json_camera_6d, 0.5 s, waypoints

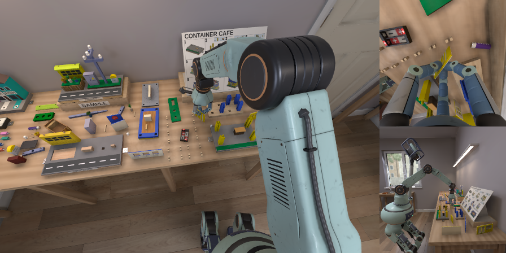R 53 -71 778, 0 54 84, 71 -59 38, 1, tips 0 -10 147, 7 5 146, -6 5 146. Base. Camera 1448, 0 -54 -84
{"arm": {"position": [0.053, -0.071, 0.778], "rotation": [-0.707, -0.596, 0.381, 0.707, -0.594, 0.384], "gripper": 0.001, "thumb": [0.000, -0.010, 0.147], "index": [0.007, 0.005, 0.146], "middle": [-0.006, 0.005, 0.146]}, "base": [0.000, 0.000, 0.000]}

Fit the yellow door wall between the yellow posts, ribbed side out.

{"arm": {"position": [0.065, -0.101, 0.703], "rotation": [-0.642, -0.649, 0.409, 0.767, -0.534, 0.356], "gripper": 0.000, "thumb": [0.000, 0.001, 0.142], "index": [0.000, -0.002, 0.140], "middle": [0.003, -0.004, 0.140]}, "base": [0.000, 0.000, 0.000]}
